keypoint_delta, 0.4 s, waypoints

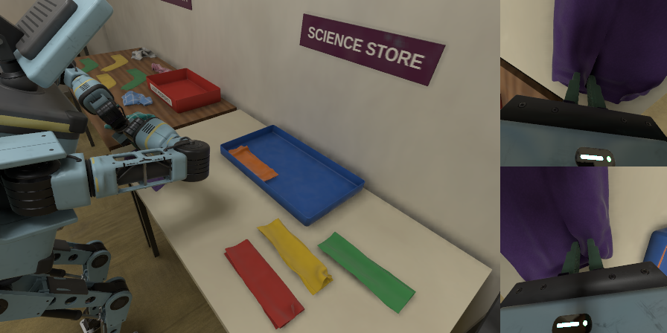R -307 686 880, 28 91 30, 62 -41 67, 15. L -453 692 1009, 32 91 26, -62 41 -67, 15. Base. Camera 714, 1 62 79, 100 -2 0

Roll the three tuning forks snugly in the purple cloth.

R500496499498500500498500500 L499495499499501500499501500
